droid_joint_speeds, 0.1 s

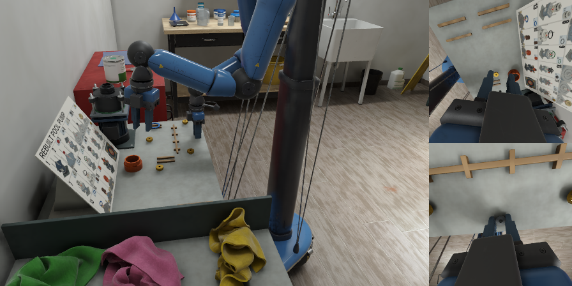R joints -13 -22 91 0 -68 12, 254 -174 12, 0 0 -100, 3 -100 0, 23. L joints -6 8 106 0 -110 68, 490 174 258, 8 0 -100, 88 -47 7, 32. Torso joints 833. Base. Camera 483 1106 724, -20 -84 -50, -97 23 1

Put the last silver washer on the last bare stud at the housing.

[0.25, 0.05, 0.39, 0.00, -0.44, -0.25, 0.80, 0.00, 0.00, -0.01, 0.00, 0.00, 0.00, 0.66, -0.001, 0.000, 0.000, 0.00]
